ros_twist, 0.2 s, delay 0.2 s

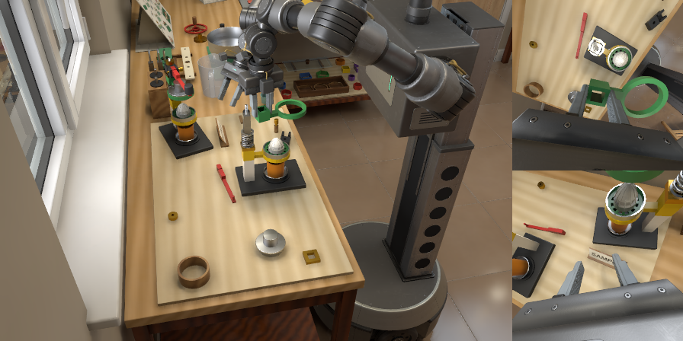R 567 -253 167, 47 33 -82, 57 -82 0, 53. L 503 78 320, -1 0 -100, -97 -25 1, 33. Base. Camera 701 1213 1046, -12 -76 -63, -99 17 -2

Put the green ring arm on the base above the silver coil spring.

right_twist: {linear: {x: 0.000, y: 0.000, z: 0.000}, angular: {x: 0.00, y: 0.00, z: 0.00}}
right_gripper: {position: 0.053}
left_twist: {linear: {x: 0.047, y: -0.086, z: 0.007}, angular: {x: -0.02, y: 0.02, z: -0.27}}
left_gripper: {position: 0.023}
cmd_vel: {linear: {x: 0.000, y: 0.000}, angular: {z: 0.00}}
